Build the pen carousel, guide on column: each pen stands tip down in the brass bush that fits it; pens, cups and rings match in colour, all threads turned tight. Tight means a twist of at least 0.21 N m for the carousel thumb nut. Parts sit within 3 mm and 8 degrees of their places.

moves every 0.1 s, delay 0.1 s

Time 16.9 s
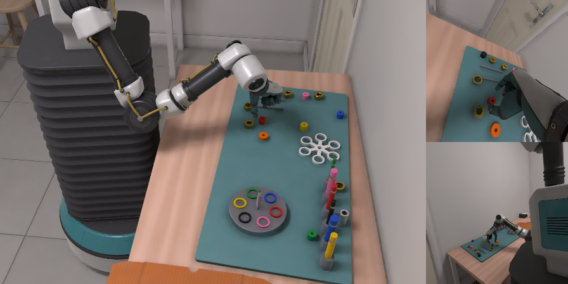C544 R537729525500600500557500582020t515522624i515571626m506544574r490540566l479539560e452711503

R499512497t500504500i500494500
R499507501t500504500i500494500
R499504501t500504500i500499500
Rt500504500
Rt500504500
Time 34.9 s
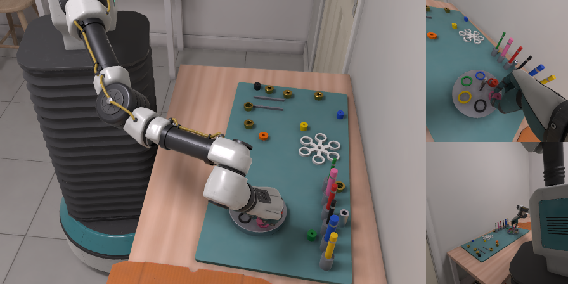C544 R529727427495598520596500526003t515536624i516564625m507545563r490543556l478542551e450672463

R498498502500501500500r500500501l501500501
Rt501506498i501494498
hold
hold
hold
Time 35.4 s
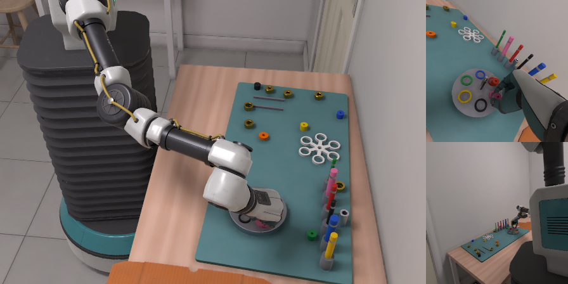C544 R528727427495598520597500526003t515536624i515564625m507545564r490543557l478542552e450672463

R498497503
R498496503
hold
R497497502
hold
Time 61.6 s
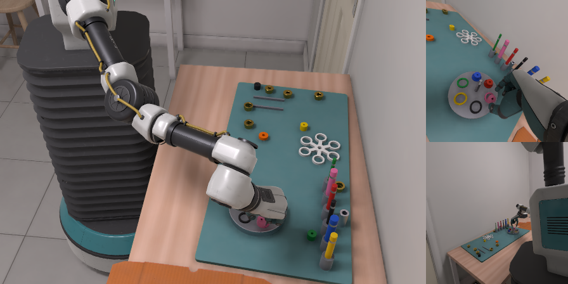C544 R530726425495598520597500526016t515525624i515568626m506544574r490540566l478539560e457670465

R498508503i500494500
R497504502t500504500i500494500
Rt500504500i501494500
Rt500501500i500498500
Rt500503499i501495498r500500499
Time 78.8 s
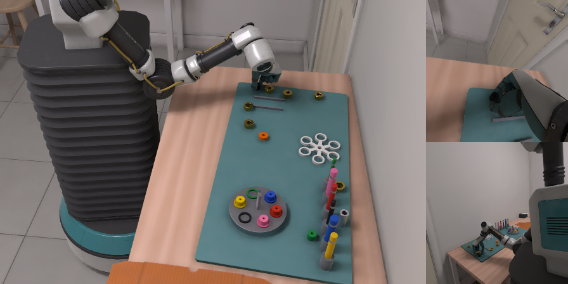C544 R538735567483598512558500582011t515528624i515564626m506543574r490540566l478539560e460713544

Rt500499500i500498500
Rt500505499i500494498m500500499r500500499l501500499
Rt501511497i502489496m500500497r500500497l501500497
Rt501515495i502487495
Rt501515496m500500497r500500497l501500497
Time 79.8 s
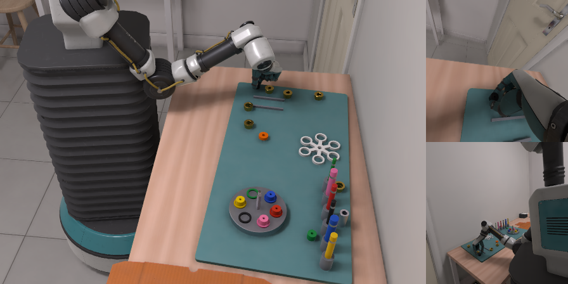C544 R538731566484598512558500582007t516530624i516561625m506544568r490540560l479540554e462712544

R500446480498505497500
R499448471497507496500m500500497r500501498l500501498
R500453462497508496500
R499459455496509496500m500501498r500501499l500501499
R499465450496508497500
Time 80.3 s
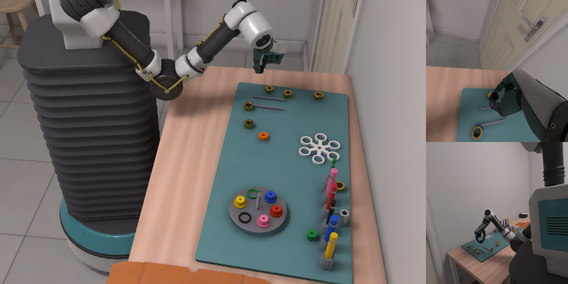C544 R539708553490599509566500575007t516530624i516561625m506544564r490541557l478541552e468708532

R498470447496508497500
R498475445497507497500m500500499r500501499
R497479443498507497500
R496483442499506498500
R496486441499505499500
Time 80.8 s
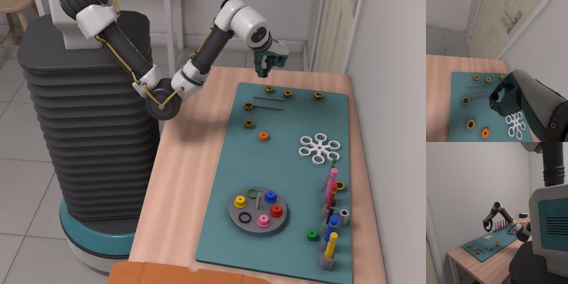C544 R538696527496600505575500567007t516530624i516561625m506545563r490542556l478542551e465700498

R496487441499505500500
R496490441500504500500
R495492440501504500500
R494494439501503501500
R493495440502502501500
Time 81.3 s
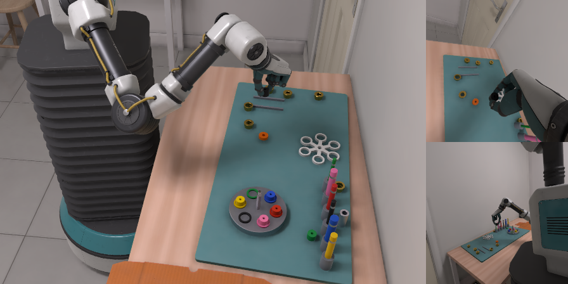C544 R536692497496600505579500561007t516530624i516561625m506545563r490542556l478542551e449678465

R493498440502502502500
R492500440503502502500
R492502440503502503500
R491504439503502503500
R490508439504502503500
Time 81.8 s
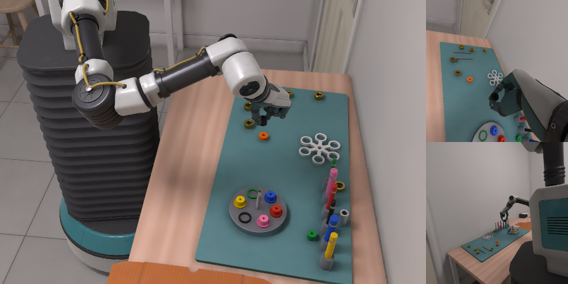C544 R532692468493599510581500558007t516530624i516561625m506545563r490542556l478542551e439660455

R489511441505502503500
R487515443505503504500
R486522447504506504500
R485529451504509504500
R485537460503513503500
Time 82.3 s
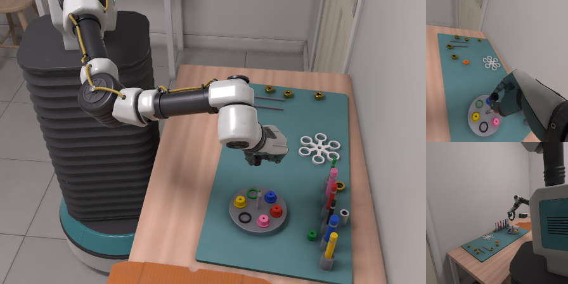C544 R525701438489597520586500551007t516530624i516561625m506545563r490542556l478542551e445663458

R485545472500516501500
R488547484497517500500
R490544495496516499500
R495536502497512498500
R497528504498507499500
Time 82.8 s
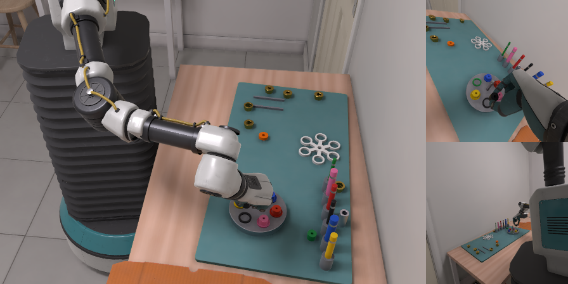C544 R521721430493598521595501530007t516530624i516561625m506545563r490542556l478542551e436663455

R499516503
R499507502
hold
hold
Rt502514496r499501500
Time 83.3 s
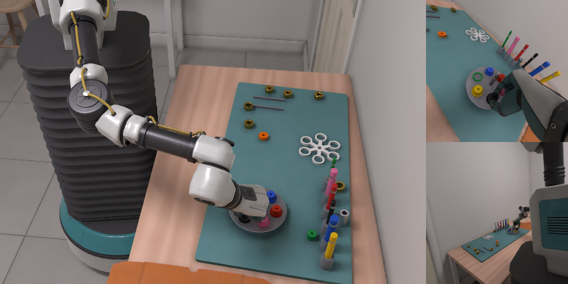C544 R521728430494598520597500526007t516530624i516561625m506545563r490542556l478542551e435666456

hold
hold
R498498502
hold
hold
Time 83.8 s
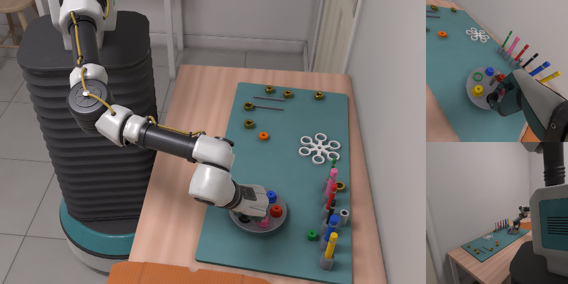C544 R521728430494598520596500526007t516530624i516561625m506545563r490543556l478542551e435665456

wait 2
R498498501
R498499501
R499500501
R500501502
R500501502
R500502502
R500501501
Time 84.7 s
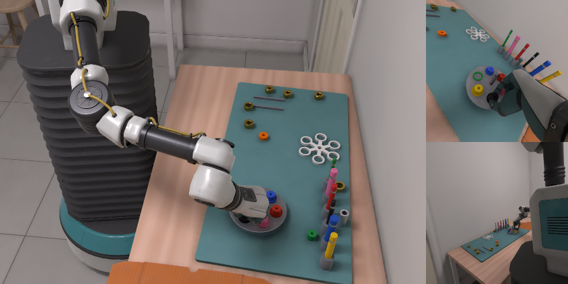C544 R521729430494598520596500526007t516530624i516561625m506545563r490543556l478542551e436667456

R499501501
R498501501
hold
hold
hold
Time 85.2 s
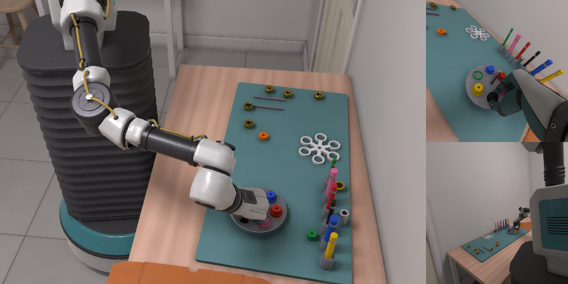C544 R521730430494598520597500526007t517530624i516561625m506545563r490543556l478542551e437668457

Rt500507498i501493498
R498497502t500499500i500499500
R498496502t500498500i500502500
R499494502t500496500i500504500
R499486502t500491500i500511500m500500502r500499502l500499501
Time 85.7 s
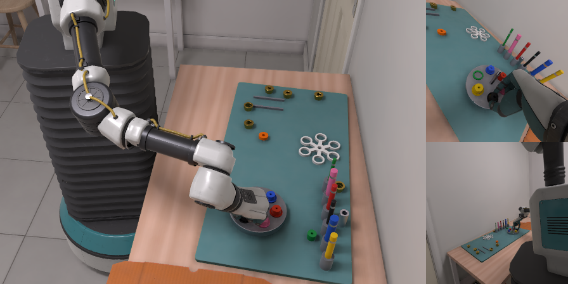C544 R521729430494598520596500526013t516526624i516564626m506545563r490543556l478542551e436668457

R499475502t499493500i499510500m500497504r500500504l500500503
R499463503499494500500t499497500i499506500m500499508r500498505l500499504
R499457505500488500500m500499507r500499503
R500459507500483500500m500501506r500500502l501498504
R500466509500481500500m500501504r500500502
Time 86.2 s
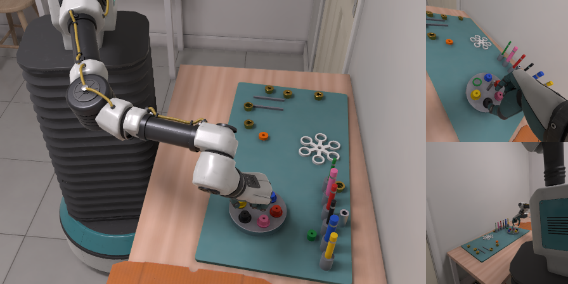C544 R521714431492598519592500538021t515521624i515572626m506543572r490541562l478540556e438662455

R500472512500479500500m500500502l501499503
R501475514500480500500m500500501r500500502
R501478516500482500500r500500502
R501479517500484500500
R500482516500488500500
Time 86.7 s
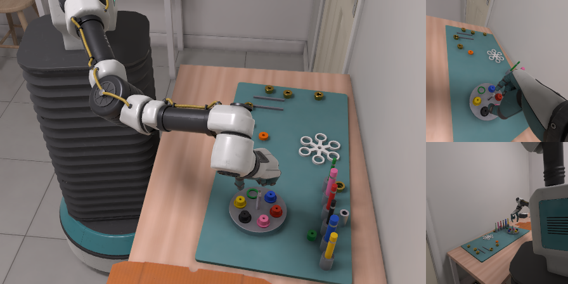C544 R523702437487598515574500567021t515521624i515572626m506543574r490541565l479539559e450664460

R500485514500492500500r500499501
R499490509500496501500
hold
hold
hold
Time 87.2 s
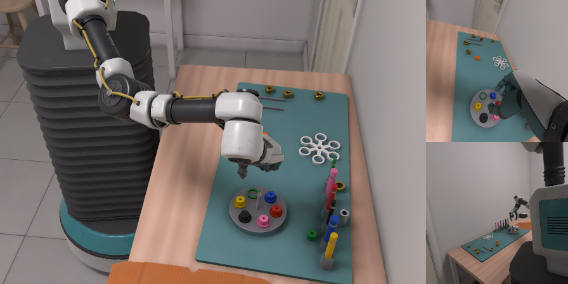C544 R523700440485598514571500571021t515521624i515572626m506543574r490540566l479539559e453664461

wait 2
B500499500
B499497502
B497493504
B496488505
B495484507
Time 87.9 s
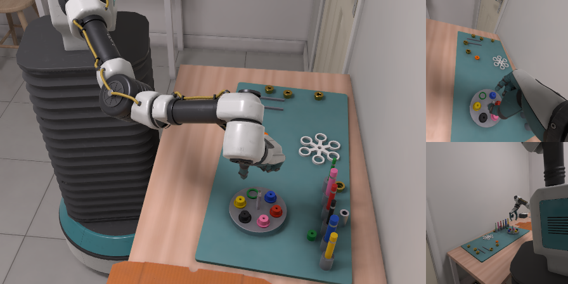C544 R524700438485598514570501571021t515521624i515572626m506543574r490540566l479539559e453664459

R498499500 B493481509
B492477510
B491473512
B490470513
B489468515
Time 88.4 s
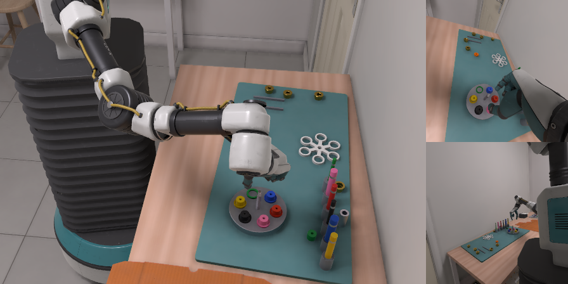C544 R526700430484598514567501574021t515521624i515572626m506543574r490540566l479539559e455664448

B489465516
B488463517
B487461518
B486459518
B486458519
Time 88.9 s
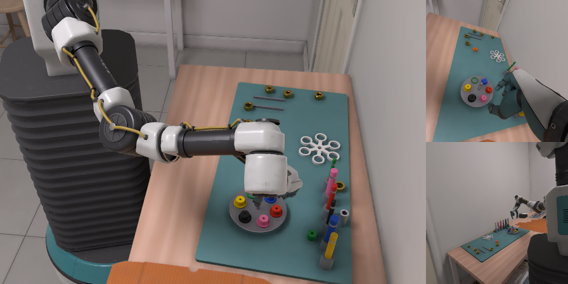C544 R531700417483598513563501578021t515521624i515572626m506543574r490540566l479539559e458665431

B486456520
B486456520
B486456520
B486457520
B486457520
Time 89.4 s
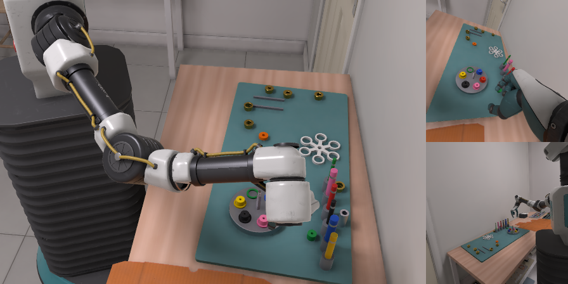C544 R537700403483598511557500582021t515521624i515572626m506543574r490540566l479539559e464665411

B486458519
B486459518
B487460518
B488463517
B488465516
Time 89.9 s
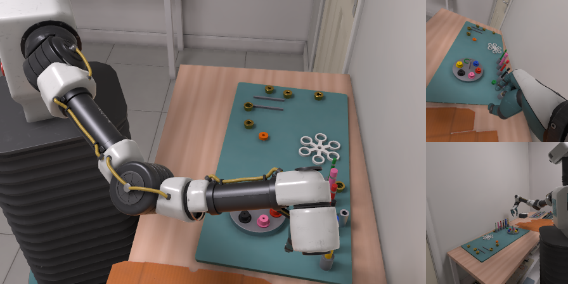C544 R544700389482598510550500586021t515521624i515572626m506543574r490540566l479539559e470664393

B489468515
B491471513
B492474512
B492477510
B493481509
